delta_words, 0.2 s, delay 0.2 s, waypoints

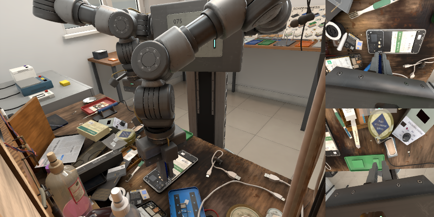R -106 326 630, 6 100 -3, -78 7 62, 13. L -34 382 364, 1 100 0, 87 -1 49, 8. Base. Camera 425, -5 47 88, 99 11 0

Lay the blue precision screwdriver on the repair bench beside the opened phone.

R right 5 up 25 near 15 tipnear 11 ccw 28 tipright 9 open 7 L up 20 away 5 tipaway 0 close 8 B500500500
